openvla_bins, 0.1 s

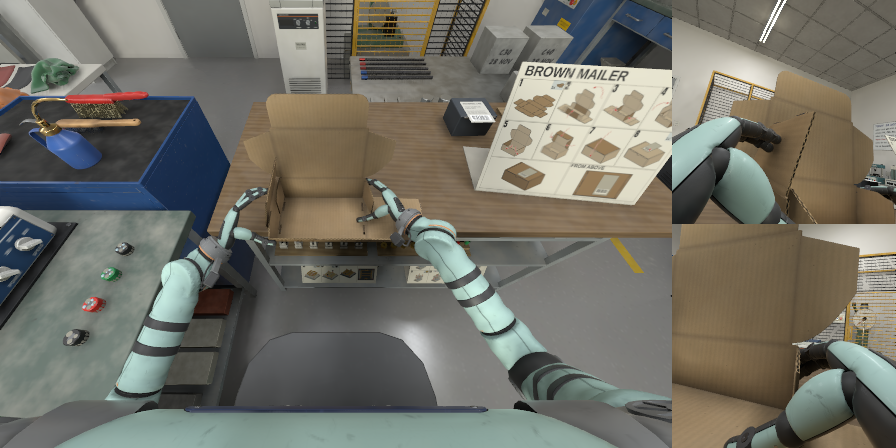R 71 -55 589, -77 4 64, 2 -100 8, 81, tips 25 -6 104, 16 99 98, 3 88 105. L -145 -18 494, 92 -16 35, 14 99 10, 81, tips 12 20 98, 18 -94 102, 3 -95 102. Base. Head 0 50. Camera 1354, 0 -53 -84

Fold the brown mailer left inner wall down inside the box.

128 128 128 128 128 128 255 128 128 128 128 128 128 128 128 128 130 127 127 137 129 138 255 128 128 128 128 128 128 128 128 128 128 128 128 128 128
